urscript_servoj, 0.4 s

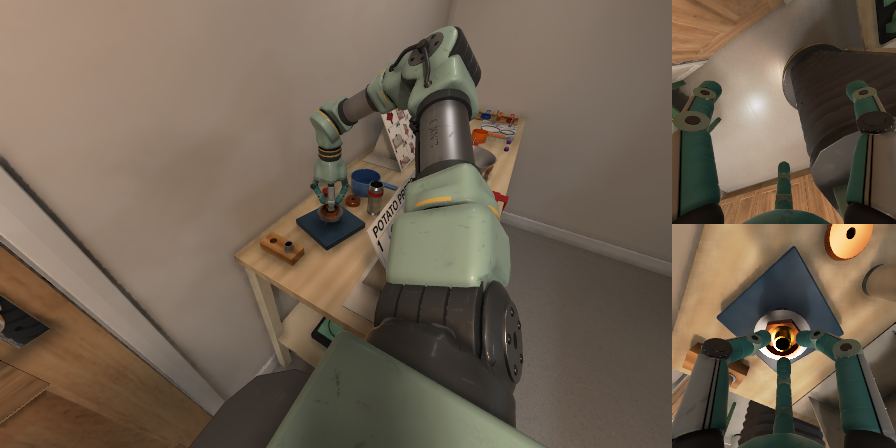R joints -32 120 -4 85 -76 66 -30, 406 -598 96, 1 -2 -100, -100 -8 -1, 33, tips 0 -25 146, 21 12 146, -21 12 146. L joints 159 18 -142 142 149 -47 171, 283 136 221, 0 0 -100, 0 -100 0, 142, tips 0 82 147, 71 -41 147, -71 -41 147. Torso joints 310. Base. Head -59 41. Camera 69 -75 553, 39 -64 -66, -85 -52 0
servoj([-0.5616, 2.0910, -0.0627, 1.4804, -1.3186, 1.1585, -0.5149]) # right
rq_move(196) # right
set_thumb([0.000, -0.025, 0.146]) # right
set_index([0.021, 0.012, 0.146]) # right
set_middle([-0.021, 0.012, 0.146]) # right
servoj([2.7810, 0.3189, -2.4867, 2.4718, 2.5971, -0.8246, 2.9803]) # left
rq_move(0) # left
set_thumb([0.000, 0.082, 0.147]) # left
set_index([0.071, -0.041, 0.147]) # left
set_middle([-0.071, -0.041, 0.147]) # left
set_torso([0.310])
set_base([0.000, 0.000, 0.0000])
set_head([-1.0223, 0.7151])

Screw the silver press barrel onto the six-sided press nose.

servoj([-0.1300, 2.1303, -0.4584, 1.7443, -1.6284, 0.8873, -0.5396]) # right
rq_move(142) # right
set_thumb([0.000, -0.040, 0.147]) # right
set_index([0.034, 0.019, 0.146]) # right
set_middle([-0.033, 0.020, 0.146]) # right
set_base([0.000, 0.000, 0.0003])
